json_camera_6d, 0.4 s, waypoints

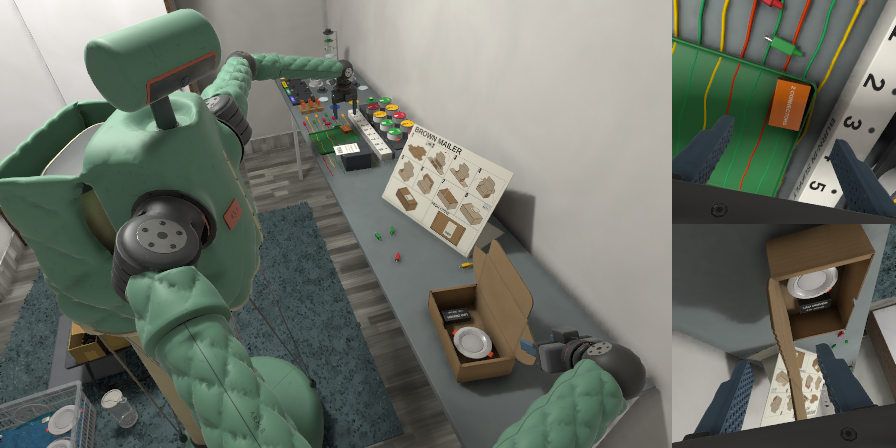R 427 248 874, -6 7 100, -99 13 -7, 56. L 44 -517 1968, 6 76 65, 91 -30 28, 85. Base. Camera 989, -5 -76 -65
{"right": {"position": [0.427, 0.248, 0.874], "rotation": [0.132, 0.990, -0.058, -0.989, 0.128, -0.072], "gripper": 0.056}, "left": {"position": [0.044, -0.517, 1.968], "rotation": [-0.408, -0.574, 0.710, 0.911, -0.304, 0.278], "gripper": 0.085}, "base": [0.000, 0.000, 0.000]}

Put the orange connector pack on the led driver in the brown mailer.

{"right": {"position": [0.427, 0.249, 0.874], "rotation": [0.132, 0.990, -0.057, -0.989, 0.128, -0.072], "gripper": 0.056}, "left": {"position": [0.043, -0.521, 1.975], "rotation": [-0.408, -0.579, 0.705, 0.911, -0.306, 0.276], "gripper": 0.085}, "base": [0.000, 0.000, 0.000]}
